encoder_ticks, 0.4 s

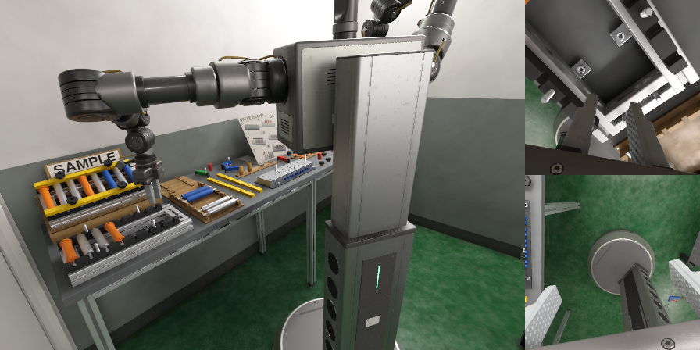R joints 170 34 -146 144 -44 38 -138, 317 -283 423, 0 0 -100, -62 -78 0, 110. L joints 79 101 -98 116 -72 -6 -10, 247 600 131, 0 0 -100, 92 -40 0, 30. Torso joints 805. Base. Camera -654 419 525, 90 -21 -38, -26 -96 -7
3978,2433,391,3684,1542,2478,476,110,2943,3194,930,3363,1234,1975,1933,30,805,0,0,2048

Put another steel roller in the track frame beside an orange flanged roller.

3978,2433,390,3683,1543,2477,476,110,2928,3037,961,3529,1179,1913,2589,30,805,0,0,2048
